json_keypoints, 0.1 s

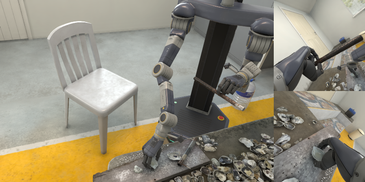R 678 -80 43, 4 8 -100, 94 -35 1, 41, tips 15 19 124, 24 75 126, 6 75 125, -10 41 62, -22 39 57. L 449 108 389, 66 -29 -69, -64 27 -72, 2, tips 18 -37 105, 18 -62 107, 6 -45 63, -10 -43 56, -22 -42 50. Camera 1341 105 1021, -72 -32 -61, -45 89 5
{"right": {"points": [673.2, -90.3, 162.8, 649.8, -69.7, 42.9, 707.0, -91.2, 43.6], "thumb": [14.9, 19.1, 124.1], "index": [23.8, 75.2, 125.6], "middle": [6.2, 75.1, 125.1], "ring": [-9.7, 40.6, 62.5], "little": [-21.7, 39.3, 56.6]}, "left": {"points": [369.4, 142.1, 472.0, 442.0, 110.5, 381.2, 455.8, 104.6, 396.9], "thumb": [17.8, -36.6, 105.2], "index": [17.9, -61.8, 107.0], "middle": [6.3, -44.8, 63.0], "ring": [-10.1, -43.2, 55.6], "little": [-22.0, -42.1, 50.4]}}

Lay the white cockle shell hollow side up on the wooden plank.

{"right": {"points": [673.1, -90.4, 162.9, 649.4, -69.5, 43.0, 707.3, -91.3, 43.8], "thumb": [14.9, 18.1, 124.1], "index": [23.8, 76.2, 125.6], "middle": [6.2, 76.1, 125.1], "ring": [-9.7, 40.5, 62.7], "little": [-21.5, 39.3, 56.5]}, "left": {"points": [369.1, 142.4, 473.4, 442.0, 110.7, 383.0, 454.8, 105.1, 397.5], "thumb": [19.4, -55.8, 93.5], "index": [22.7, -42.3, 93.7], "middle": [6.3, -44.3, 63.4], "ring": [-10.4, -42.6, 55.8], "little": [-21.7, -42.1, 50.3]}}
